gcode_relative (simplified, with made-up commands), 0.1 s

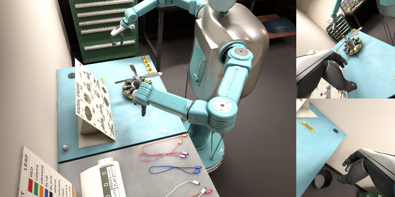R 561 -440 93, 0 0 -100, 100 7 0, 29, tips 15 23 126, 21 73 128, 4 60 121. L 458 240 173, 0 0 -100, -26 97 0, 63, tips 15 -8 125, 22 -86 126, 4 -85 125. Base. Camera 509 935 962, -9 -69 -72, -99 11 2

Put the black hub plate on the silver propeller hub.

T1 G91 G1 X0.0 Y0.0 Z0.0 A0.0 B0.0 C0.0 S64.8
T1 M100 (thumb) 0.0 -8.0 -1.5
T1 M100 (index) -1.5 6.8 -1.6
T1 M100 (middle) 0.3 -1.1 -11.4
T2 G91 G1 X0.0 Y0.0 Z0.0 A0.0 B0.0 C0.0 S63.1
